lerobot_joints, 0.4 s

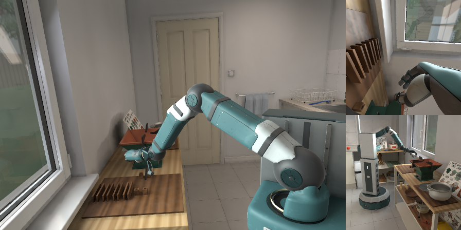R joints 98 55 87 -34 -53, -68 -748 190, -57 -57 -59, 53 -81 27, 21, tips 15 29 124, 21 65 126, 4 65 125. Torso joints 704. Base. Camera 645 50 668, -78 -58 -23, -58 81 -6
{"j1.pos": 98.3, "j2.pos": 54.9, "j3.pos": 87.0, "j4.pos": -33.7, "j5.pos": -53.0, "grip.pos": 22, "thumb_x.pos": 15.0, "thumb_y.pos": 28.8, "thumb_z.pos": 124.2, "index_x.pos": 21.2, "index_y.pos": 64.8, "index_z.pos": 125.6, "middle_x.pos": 4.0, "middle_y.pos": 65.2, "middle_z.pos": 124.8, "t1.pos": 704.4, "forward.pos": 0.0, "left.pos": 0.0, "turn_left.pos": 0.0}

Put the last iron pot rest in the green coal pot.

{"j1.pos": 103.4, "j2.pos": 66.0, "j3.pos": 77.1, "j4.pos": -38.7, "j5.pos": -74.9, "grip.pos": 22, "thumb_x.pos": 14.9, "thumb_y.pos": 28.9, "thumb_z.pos": 124.2, "index_x.pos": 21.1, "index_y.pos": 64.8, "index_z.pos": 125.6, "middle_x.pos": 4.1, "middle_y.pos": 65.0, "middle_z.pos": 124.9, "t1.pos": 704.4, "forward.pos": 0.0, "left.pos": 0.0, "turn_left.pos": 0.0}
